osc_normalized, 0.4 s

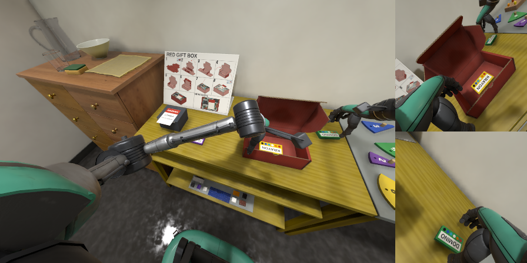R 728 -332 782, 1 0 -100, 96 28 1, 71, tips 15 4 124, 21 90 125, 4 90 125, -12 91 122, -28 92 108. L 495 -19 841, 5 -3 -100, -97 23 -6, 75, tips 15 -2 124, 21 -92 126, 4 -91 126, -12 -92 122, -27 -93 107. Base. Camera 169 33 1222, 60 30 -74, 37 -92 -8

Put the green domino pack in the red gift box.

[0.000, 0.000, 0.000, 0.000, 0.000, 0.000, -0.48, 0.000, 0.000, 0.000, 0.000, 0.000, 0.000, 0.000, 0.000, 0.000, 0.000, 0.000, 0.000, 0.000, 0.000, 0.000, -0.101, 0.495, 0.079, -0.016, -0.070, -0.199, -0.56, 0.000, 0.000, 0.000, 0.000, 0.000, 0.000, 0.000, 0.000, 0.000, 0.000, 0.000, 0.000, 0.000, 0.000, 0.000, 0.000, 0.000, 0.000]
